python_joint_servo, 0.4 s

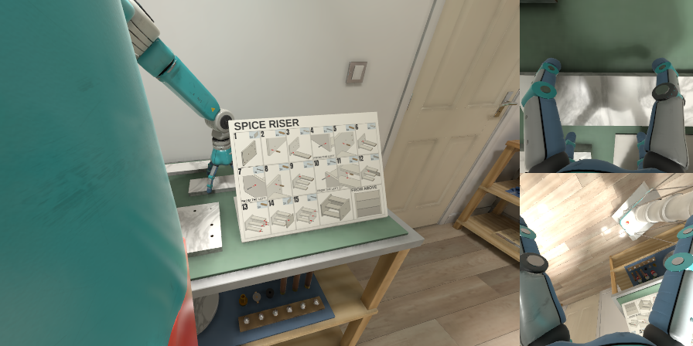R joints 75 54 -52 119 96 -104 -10, 377 -184 373, 0 0 -100, 0 100 0, 126, tips 0 -105 99, 104 0 100, 0 104 100, -104 0 100. L joints 37 80 -86 68 -72 41 15, 321 647 33, 0 1 -100, 89 46 0, 126, tips 0 80 119, 80 0 119, 0 -80 119, -80 0 119. Torso joints 622. Base. Head 59 30. Camera 122 78 401, 44 74 -50, 86 -51 0
right.servo_j([1.306, 0.939, -0.905, 2.071, 1.679, -1.817, -0.176])
right.gripper.move(0.126)
right.move_thumb(0.000, -0.105, 0.099)
right.move_index(0.104, 0.000, 0.100)
right.move_middle(0.000, 0.104, 0.100)
right.move_ring(-0.104, 0.000, 0.100)
left.servo_j([0.644, 1.404, -1.506, 1.185, -1.248, 0.720, 0.264])
left.gripper.move(0.126)
left.move_thumb(0.000, 0.080, 0.119)
left.move_index(0.080, 0.000, 0.119)
left.move_middle(0.000, -0.080, 0.119)
left.move_ring(-0.080, 0.000, 0.119)
torso.move(0.622)
base.move(0.000, 0.000, 0.000)
head.move(1.031, 0.523)

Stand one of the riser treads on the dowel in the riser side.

right.move_thumb(0.000, -0.105, 0.100)
right.move_index(0.105, 0.000, 0.099)
right.move_middle(0.000, 0.105, 0.099)
right.move_ring(-0.105, 0.000, 0.099)
left.servo_j([0.629, 1.373, -1.501, 1.146, -1.240, 0.712, 0.238])
left.move_middle(0.000, -0.081, 0.118)
left.move_ring(-0.081, 0.000, 0.118)
head.move(1.030, 0.523)
